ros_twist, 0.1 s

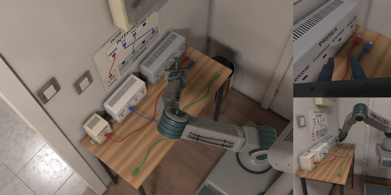R 622 -154 84, 49 -59 -64, -77 -64 0, 36. Base. Camera 4 608 1574, 37 -32 -87, -77 -63 -10

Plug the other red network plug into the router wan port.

twist: {linear: {x: 0.011, y: -0.221, z: -0.028}, angular: {x: 0.00, y: 0.00, z: -0.41}}
gripper: {position: 0.036}
cmd_vel: {linear: {x: 0.000, y: 0.000}, angular: {z: 0.00}}
